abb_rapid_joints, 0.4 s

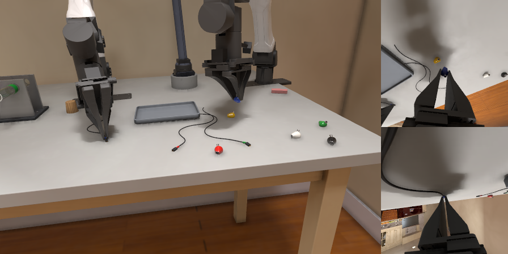R joints 4 -6 148 -11 83 -7, 399 -263 814, 73 17 -66, -23 97 -1, 5. L joints 40 31 78 64 94 -11, 373 62 861, 13 -2 -99, 77 64 9, 16. Camera 945 -182 1047, -90 19 -40, 22 97 -4
T_ROB_R: MoveAbsJ [3.6,-5.8,148.5,-10.6,82.9,-6.8], vmax, fine, tool0;
T_ROB_R: g_MoveTo 5.0;
T_ROB_L: MoveAbsJ [40.2,31.3,77.8,64.5,93.9,-10.6], vmax, fine, tool0;
T_ROB_L: g_MoveTo 15.8;

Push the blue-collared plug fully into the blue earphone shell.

T_ROB_R: g_MoveTo 0.0;
T_ROB_L: MoveAbsJ [35.9,26.1,85.1,60.7,89.4,0.6], vmax, fine, tool0;
T_ROB_L: g_MoveTo 5.8;
